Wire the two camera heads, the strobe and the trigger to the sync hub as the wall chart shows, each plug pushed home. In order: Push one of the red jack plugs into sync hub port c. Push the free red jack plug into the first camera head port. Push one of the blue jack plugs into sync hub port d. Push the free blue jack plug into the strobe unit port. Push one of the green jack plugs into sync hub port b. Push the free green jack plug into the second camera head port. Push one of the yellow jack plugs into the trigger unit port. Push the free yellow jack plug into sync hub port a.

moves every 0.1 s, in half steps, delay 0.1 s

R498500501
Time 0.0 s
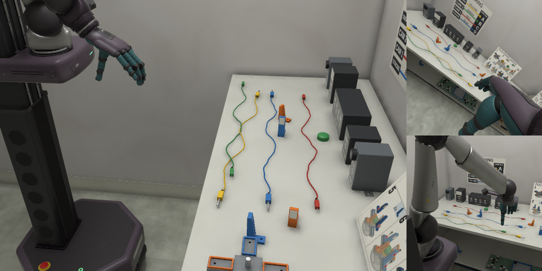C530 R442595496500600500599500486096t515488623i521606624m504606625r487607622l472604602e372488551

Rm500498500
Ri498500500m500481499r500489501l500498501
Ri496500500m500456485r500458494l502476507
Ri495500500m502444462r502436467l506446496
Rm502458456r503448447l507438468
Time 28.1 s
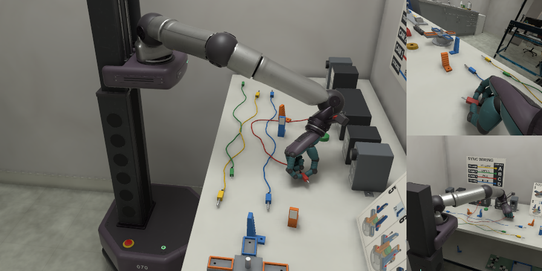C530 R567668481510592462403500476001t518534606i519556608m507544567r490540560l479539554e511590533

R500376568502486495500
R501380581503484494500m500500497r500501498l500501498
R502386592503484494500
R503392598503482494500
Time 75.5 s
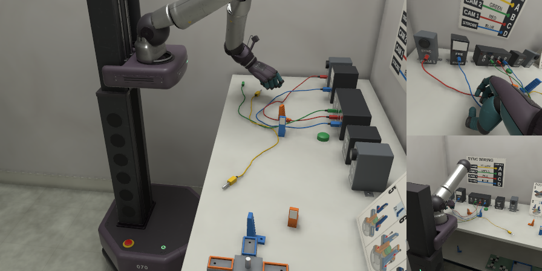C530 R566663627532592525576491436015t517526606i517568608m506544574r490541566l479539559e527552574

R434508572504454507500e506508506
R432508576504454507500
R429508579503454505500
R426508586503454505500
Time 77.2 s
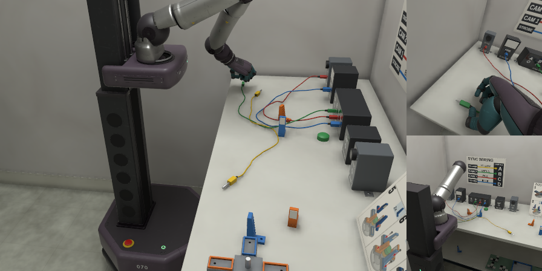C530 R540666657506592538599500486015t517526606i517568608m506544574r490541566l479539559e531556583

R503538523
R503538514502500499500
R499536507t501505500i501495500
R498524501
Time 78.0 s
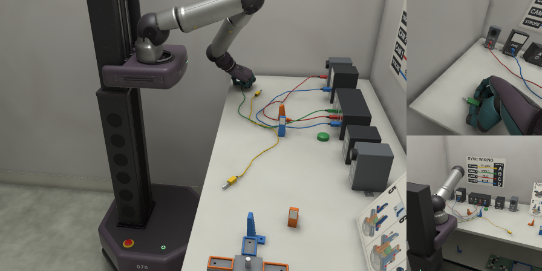C530 R541675661506592539599500486007t518531607i518562608m506544574r490541566l479539559e536566588

Rt500503500i501495500
Rt500504500i501495500
Rt500502498i500497498
Rt501508495i501492494m500500498r500500498l500500498
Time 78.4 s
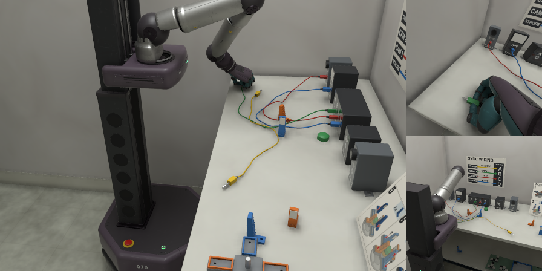C530 R541676661506592539599500486002t517533607i519557609m506544574r490541566l479539559e536566588

R497500499t502515491i503486490m500500497r500500497
Rt502516491i503485490m500500497l501500497
R497494499t502517490i504483489m500500497r500500497
R500472496m500500497r500500497l501501498
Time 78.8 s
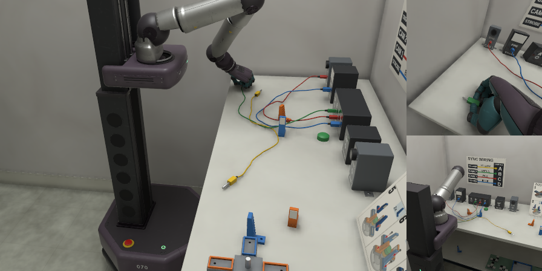C530 R541676661506592539599500486002t518534606i519557608m507544571r491541563l479539557e536566588

R503446489500502500500m500500497l501500498
R514420467500510500500t502517490m500500497r499500497l500500498e459418463
R527406445499516498500e444402446
R539408420498522496500m500500497r500500497l500500498
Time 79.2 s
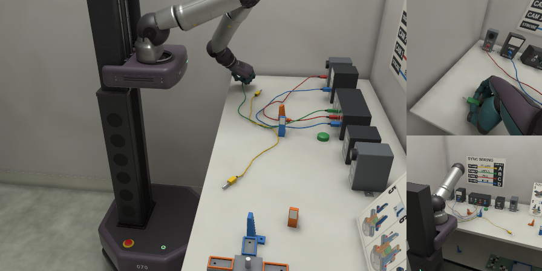C530 R542669660507592539599500484001t518534606i518557608m507544568r490540560l479540555e533558586

R548420404498524496500
R556436393500528496500m500500497r500501498l500501498
R560450384499528494500
R561462381497530495500e436456441
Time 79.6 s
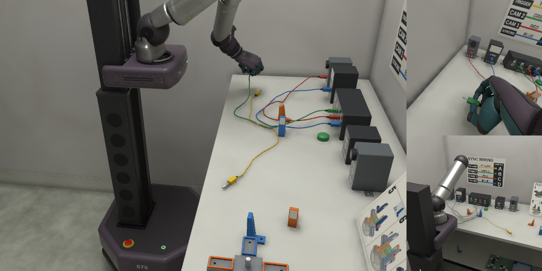C530 R550655645513592537596498471001t518534606i518557608m507544565r490540558l479540553e521543575

R561470378497532495500m500501499r500501499l500501499
R563476377497534495500
R562480375497534495500
R560482375497534495500r499501499
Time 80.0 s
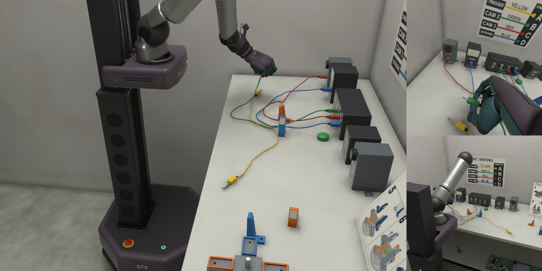C530 R561650625522592533589495455002t518534606i518557608m507545563r490542557l478541551e511536566

R557482374495536496500
R551482372495536496500e470488473
R549482371494538494500
R542480368494538494500
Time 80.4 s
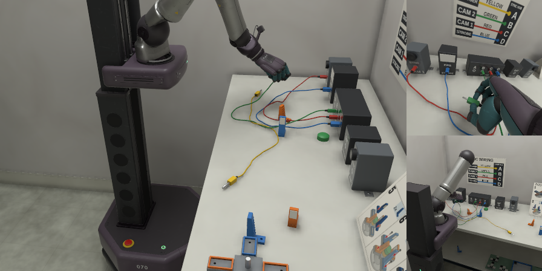C530 R571647605530592526578492438002t518534606i518556608m507545563r490542556l478541551e505533562

R535480367494538494500
R523478365495538496500
R511480365495538496500e469490480
R501482363495538496500e470494478
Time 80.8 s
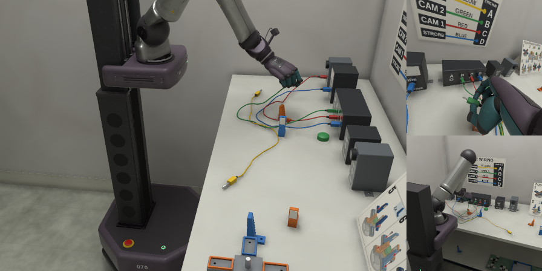C530 R578644582537591516563488423002t518534606i518556608m507545563r489542556l478541551e501531558

R494486362494538497500e474496478
R494492362494538497500e481502478
R494498362494538497500e489508479
R497502360494538497500e496516475
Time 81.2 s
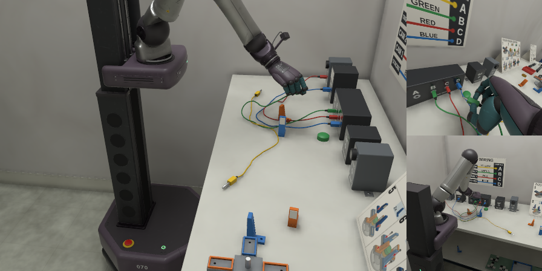C530 R579642559542591505544484412002t518534606i518556608m507545563r489542556l478541551e496530555

R502506360495536498500e502520474
R505508361493536499500e507526471
R507512362493534499500
R508514364493534499500
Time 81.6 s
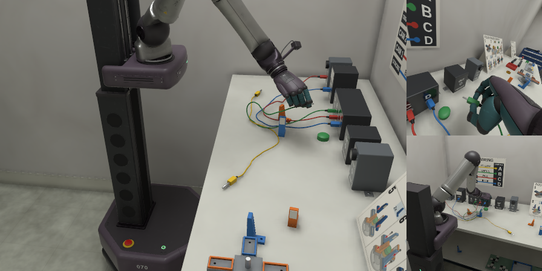C530 R579643536542590493525481405002t518534606i518556608m507545563r489542556l478541551e496533550

R511516365495534498500
R512520366495532498500
R515526367495530498500e524560464
R515536369495528498500
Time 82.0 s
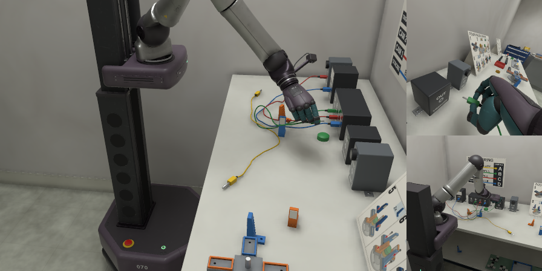C530 R581646512540590482506478403002t518534606i518556608m507545563r489542556l478541551e499540546

R517546372493528499500
R521562384494526501500
R524574401496522500500
R524574430497516499500
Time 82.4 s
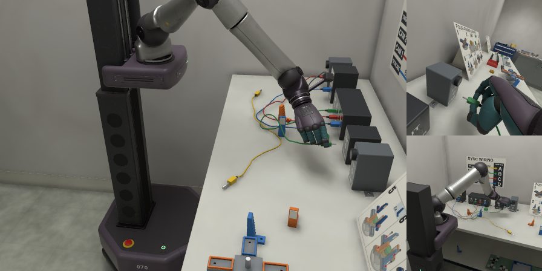C530 R584653491537589473491475404002t518534606i518556608m507545563r489542556l478541551e504552540

R517564459
R511544483
R506524494
hold
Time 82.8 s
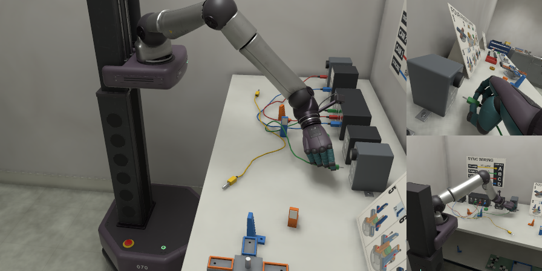C530 R588664481535589470484474405002t518534606i518556608m507545563r489542556l478541551e510565538

R500502500
hold
hold
hold
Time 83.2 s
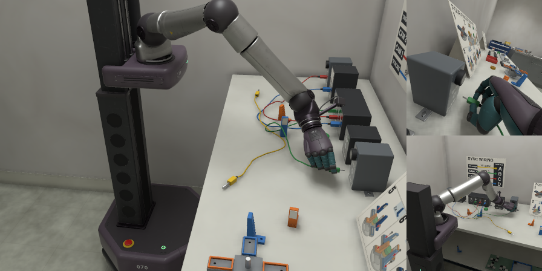C530 R588666481535589470484474405002t518534606i518556608m507545563r489542556l478541551e510567537

hold
hold
R499498503
hold
hold
R499498503
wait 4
Rt501517490i504482487r500501500
hold
R503498501499498503500
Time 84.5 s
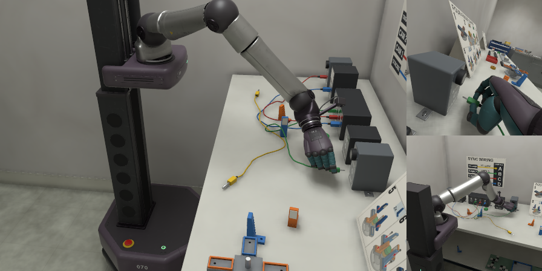C530 R588666481535589470484474405002t518534606i519556608m507545563r490543556l478541551e510567538

R511498499500494504500
R520498498501492506500
R524498498501492506500
R524496498
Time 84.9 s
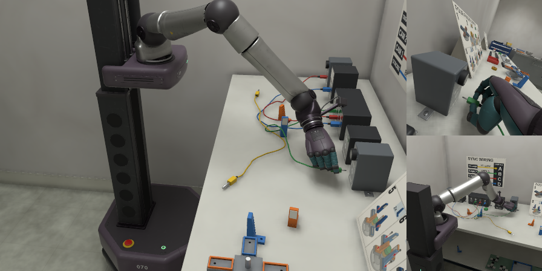C530 R590666481534589471486474404002t518534606i519556608m507545563r490543556l478541551e511567538

R522496499
R522496499
R520498503
R522500504
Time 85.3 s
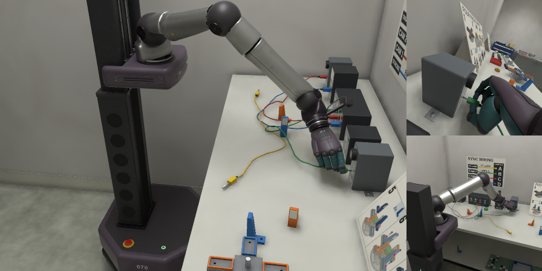C530 R594666480533590472489474404002t519534606i519556608m507545563r490543556l478541551e512569538

R525498505
R527498504
R530496504500498500500
R530498504
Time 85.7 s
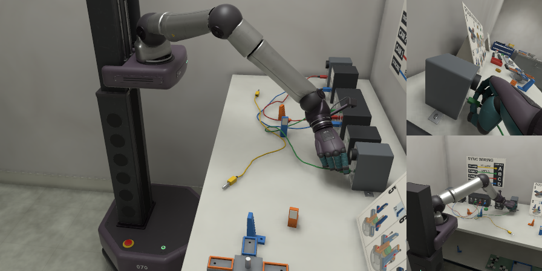C530 R596666480532590472488474404002t517534606i519557608m507545563r490543556l478541551e514572539

hold
hold
hold
hold
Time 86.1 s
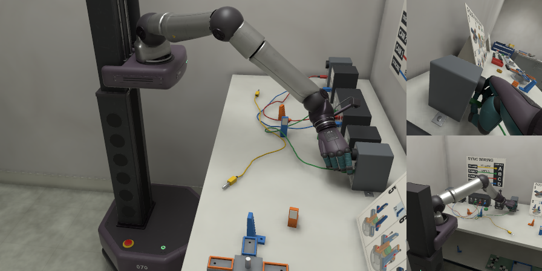C530 R598666479532590472489474404002t516534606i519557608m507545563r490543556l478541551e515573540

R506498503t502510495i502488493
R501498497t500502499i500498499
R499498498t500498500i500501500
R499498498t501495501i500504500
Rt501494501i499507500m500500502r500499501l500499501
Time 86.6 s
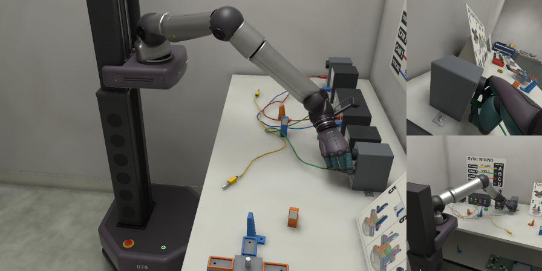C530 R599666479533590472489474404003t515533606i518558609m507545563r490543556l478541551e515573539

R494494501t501496500i499507499m500499506r500500503l500499504
R482480505t501500499i499503499r500499504l500499503
R469464510500504500500t501496499i499505499m500500506r500499503l501499506
R456460515502514499500t501496500m500500506r500497504l501499504
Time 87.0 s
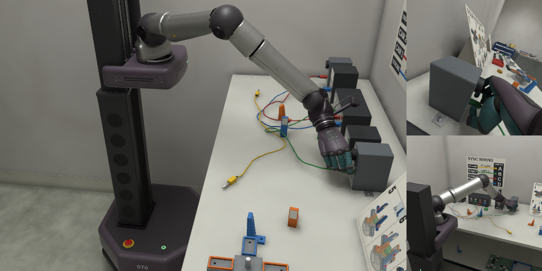C530 R597664479533590472489474404010t516529606i517565608m507544568r490542559l478540554e514572539

R447462515504526498500r500498504l501499504
R440472514504538500500
R434482513506544499500r500500502
R434488513506548499500r500500502l500500501
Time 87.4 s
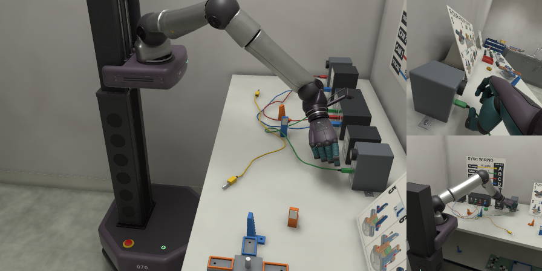C530 R589659481529590469475476406017t517525606i517569607m507544574r490540564l479539559e511564539

R434496513505550497500
R436498512505550497500r500500502
R439502510505550497500e500510496
R441502509505550497500e498514492
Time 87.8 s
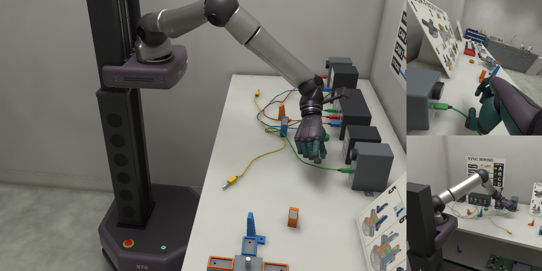C530 R578658483521591465450479416017t517525606i517569607m507544574r490540566l478539560e511563540

R444504510504550495500
R444504510504550495500
R446504509504550495500
R446504509504550495500
